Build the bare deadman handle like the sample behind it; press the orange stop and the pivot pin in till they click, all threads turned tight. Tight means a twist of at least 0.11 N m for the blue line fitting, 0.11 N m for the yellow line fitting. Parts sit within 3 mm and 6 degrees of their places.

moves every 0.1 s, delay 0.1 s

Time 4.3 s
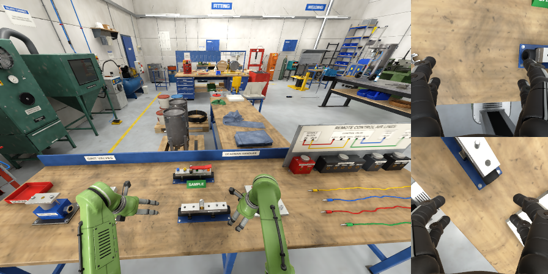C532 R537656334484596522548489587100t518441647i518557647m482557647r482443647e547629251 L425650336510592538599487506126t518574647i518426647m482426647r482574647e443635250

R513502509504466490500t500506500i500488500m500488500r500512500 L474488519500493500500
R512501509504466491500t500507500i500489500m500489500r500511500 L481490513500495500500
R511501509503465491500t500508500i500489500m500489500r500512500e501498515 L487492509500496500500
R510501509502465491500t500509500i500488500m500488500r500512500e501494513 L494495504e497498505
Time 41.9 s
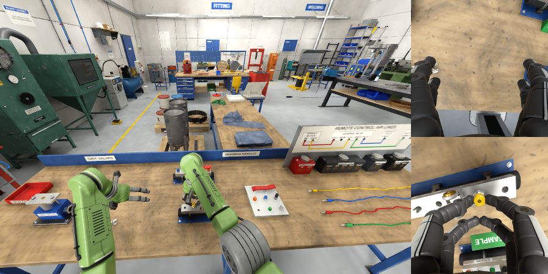C532 R486660352500600500401500516013t518486647i518515647m482507643r482493643e523606285 L415646344507592538598485516126t518574647i518426647m482426647r482574647e437630261

R500499499500499500500t500502499i500498499m500500501r500500501
R500499499500494500500t499500500i500501500m500499499r500501499
R497499499500477500500t500499500i500501500m500500499r500500499
R494499498500458500500t500498500i500502500m500502500r500498500
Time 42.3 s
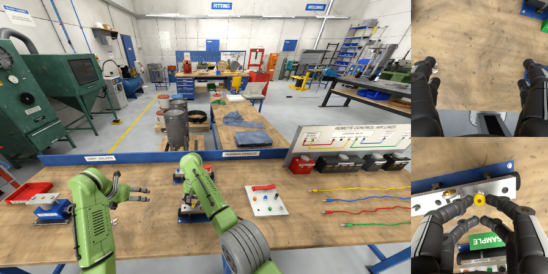C532 R485660352500600500400500502016t518484647i518517647m482508644r482492644e523607285 L414646344507592538598485516126t518574647i518426647m482426647r482574647e437630261

R493500497500448500500i500502500m500503500r500497500
R493500496500445500500t500497499i500503500m500504500r500496500
R494499494500445500500i500502500
R495499493500446501500m500505501r500495501
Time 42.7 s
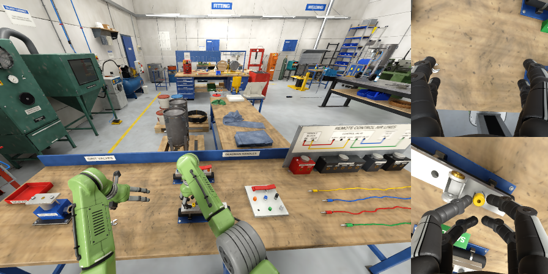C532 R482660351500600500419500441021t518482647i518519647m482511644r482489644e521609285 L415646344507592538598485516126t518574647i518426647m482426647r482574647e437630261

R497500492500445501500m500505502r500495502
R499500491500445500500m500505502r500495502e499514498 Le500499501
R500499491500445500500t500501500m500504502r500496502
R501499491500446500500
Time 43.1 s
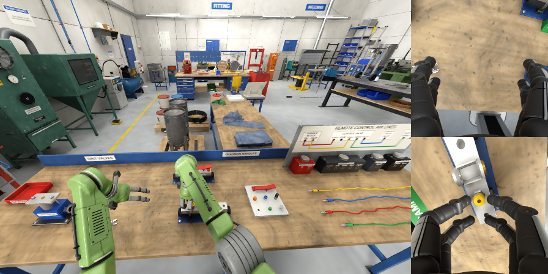C532 R480660348500600500484500401023t518480646i518519647m482516645r482484646e521613284 L414645344507592538598486516126t518574647i518426647m482426647r482574647e437629261

R502499491500446500500m500502501
R504500491500446500500r500499500
R506499492500446500500
R507499493500445500500
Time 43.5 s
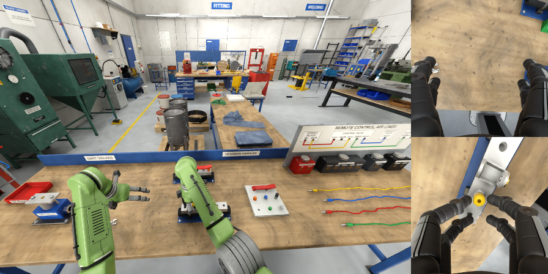C532 R481660345500600500557500418022t518481646i518519647m482518647r482482647e521618282 L415645344507592538598485516126t518574647i518426647m482426647r482574647e437629261

R508500494500445500500
R508500496500449500500
R506500498500467500500i500501500
hold
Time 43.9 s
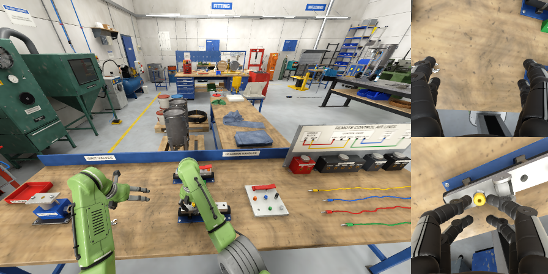C532 R484660343500600500597500477021t518481646i518518647m482519647r482481646e523622281 L415645344507592538598485516126t518574647i518426647m482426647r482574647e437629261

R502499499500498500500
R501499499
Rt500502500i500497500m500497500r500502500
Rt500504500i500495500m500495500r500505500
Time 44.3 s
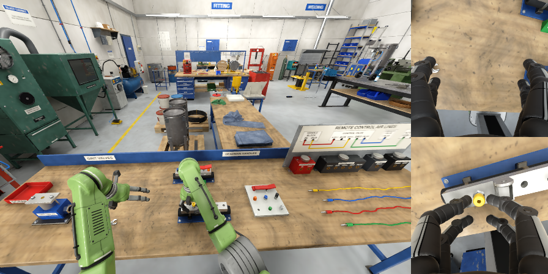C532 R484660343500600500598500482021t518482646i518518646m482518647r482481646e523622281 L415645344507592538598485516126t518574647i518426647m482426647r482574647e437629261

Rt500504500
Rt500502500i500497499m500497499r500503499
Rt500507497i500489495m500489495r500510496
Rt500513494i500480491m500481491r500518492
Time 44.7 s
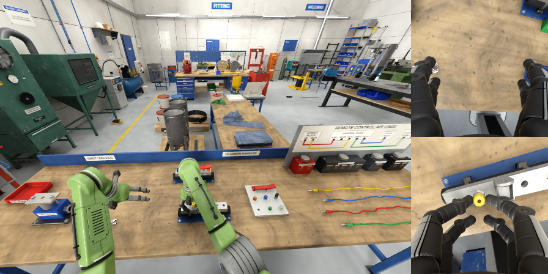C532 R484660343500600500598500482015t518484647i518516647m482513646r482486646e523622281 L414645344507592538598485516126t518574647i518426647m482426647r482574647e437629261

Rt500515493i500477489m500480490r500519490
R501499499500501500500t500516493i500476489m500485493r500515493
R500498499500505500500
R498498500500523500500
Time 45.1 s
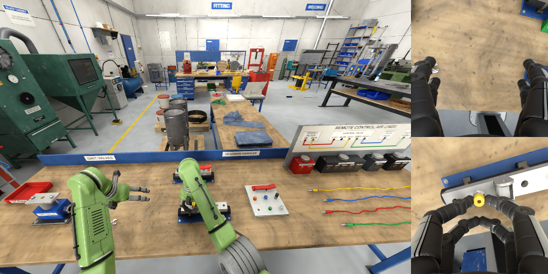C532 R484660343500600500598500479012t518486646i518514646m482505643r482494643e523622281 L415645344507592538598485516126t518574647i518426647m482426647r482574647e437629261

R495499502500542500500m500487493
R494499503501552500500t501515494i500478491m500488494r500513494
R495499504501554500500t501514494i500479491m500489495r500512494
R496499506501554500500i500480491m500490495r500511494
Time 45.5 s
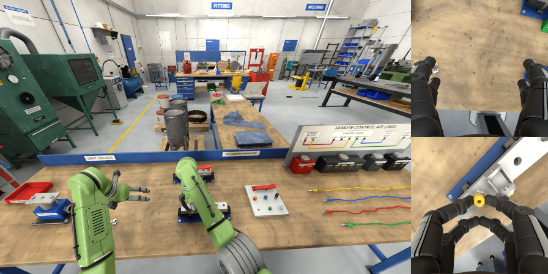C532 R482660344501600500571500430012t518486646i518514646m482505643r482494643e522619282 L415645344507592538598485516126t518574647i518426647m482426647r482574647e437629261

R497499507500554500500t500512495i500482492m500491496r500509496
R499499507500555501500t500511496i500483493m500493497r500508497
R501499507501555501500i500484493r500507497
R502499507501554500500t500510496i500485494m500494497r500506497
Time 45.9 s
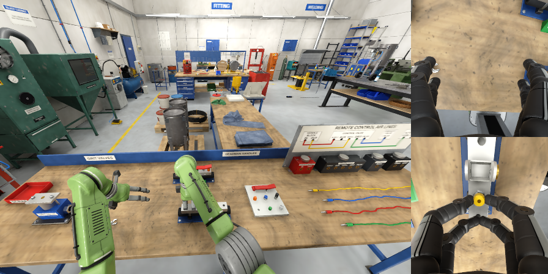C532 R480660347500600499502499400012t518486646i518514646m482505643r482493644e521614283 L415645344507592538598485516126t518574647i518426647m482426647r482574647e437629261

R504499507500554500500t500509496i500487495m500495498r500505498
R505499506500554500500i500488495m500497498r500504498
R507499506500555500500t500508497i500489496m500497499r500503499
R508499504500555500500m500497499
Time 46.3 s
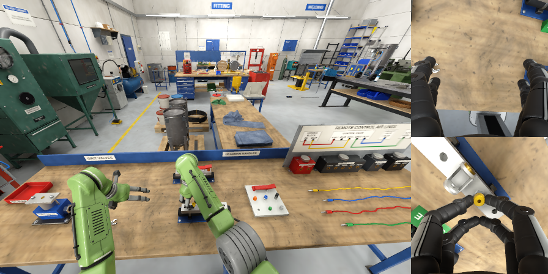C532 R482660351500600500425500434013t518486646i518514646m482506643r482493644e521608285 L415645344507592538598485516126t518574647i518426647m482426647r482574647e437629261

R508499503500555500500
R509499501500554500500e504493500
R509499500501550500500
R506499499501533500500t500507497i500489496m500497499
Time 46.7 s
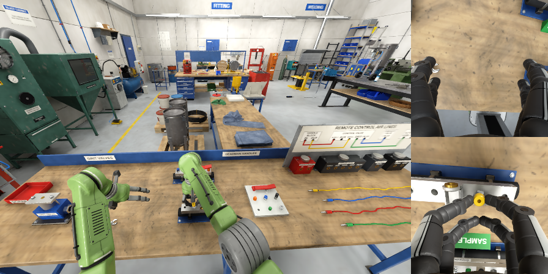C532 R485660352500600500400500503013t518486646i518515647m482506644r482493644e523605284 L414645344507592538598485516126t518574647i518426647m482426647r482574647e437629261

Rm500498499r500502499
Ri500490496
Re498507504 Le499503503
R501499499500500500500e499508503 Le499502503
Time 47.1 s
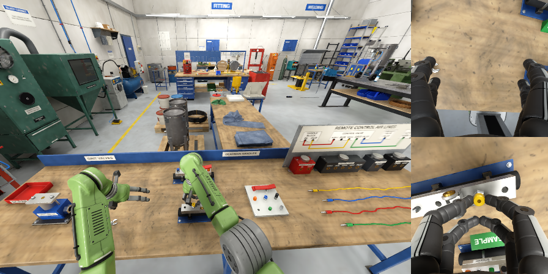C532 R485660352500600500401500515013t518485646i518514646m482506644r482493644e523604284 L415645344507592538598485516126t518574647i518426647m482426647r482574647e437629261

Rt500508497i500489496m500497499r500504498
hold
Rt500506498i500491497r500503499
R501499499500499500500t500502499i500497499m500499500r500501500
R500499499500494500500t500499500i500501500m500501500r500499500
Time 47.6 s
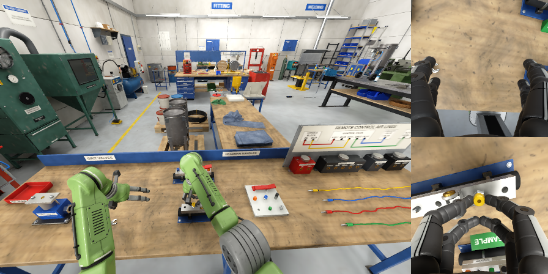C532 R485660352500600500401500515013t518485646i518515647m482506644r482493644e523606285 L415645344507592538598485516126t518574647i518426647m482426647r482574647e437629261

R497499499500477500500t500499500i500501500r500498500
R495499499500458500500t500498500i500502500m500502500r500498500
R493499497500448500500t500498500i500502500m500503500r500497500
R493500496500446500500t500498500i500503500m500503500r500497500
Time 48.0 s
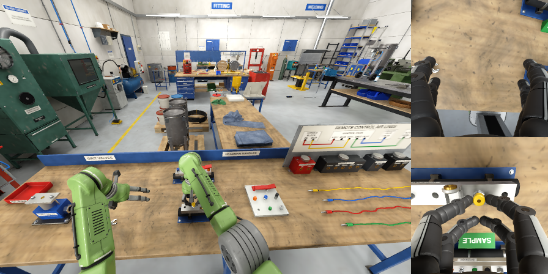C532 R484659352500600500403500475018t518483647i518517647m482508644r482491644e522608285 L415645344507592538598485516126t518574647i518426647m482426647r482574647e437629261

R494500494500445500500t500499500i500502500m500506501r500495501
R496499493500445500500m500507502r500494502
R496499492500445500500m500507502r500494502
R498499491500446500500m500505502
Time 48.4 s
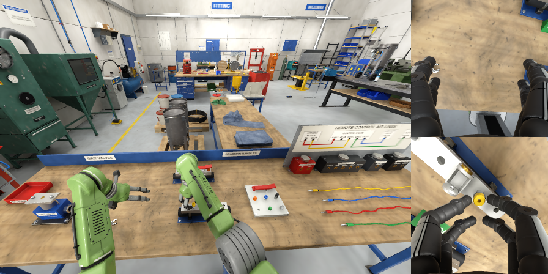C532 R481660350500600500440500420021t518482647i518519647m482513645r482486645e521611285 L415645344507592538598485516126t518574647i518426647m482426647r482574647e437629261

R500500490500446500500m500503501r500497501
R501500491500446500500
R502500491500445500500m500501500
R504499491500445500500m500501500
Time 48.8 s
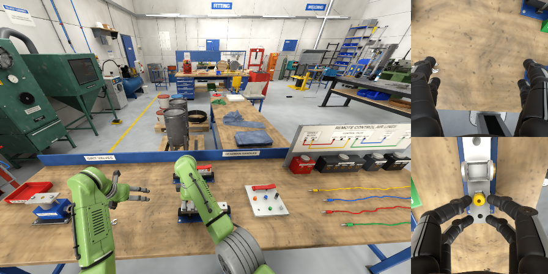C532 R480660346500600500522500403021t518482647i518519647m482518646r482482647e521616283 L415645344507592538598485516126t518574647i518426647m482426647r482574647e437629261

R506499492500446500500
R507499493500446500500
R508500495500446500500
R508500496500449500500
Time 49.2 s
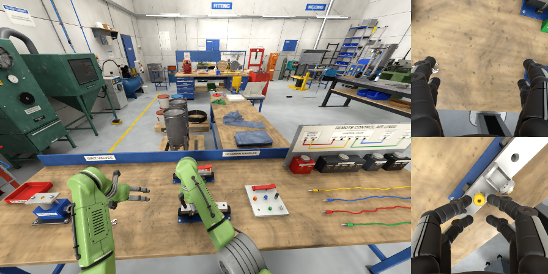C532 R482660343500600500584500446021t518482647i518519647m482518646r482482647e522620281 L415645344507592538598485516126t518574647i518426647m482426647r482574647e437629261

R506500498500467499500
hold
R501499499500498500500
hold
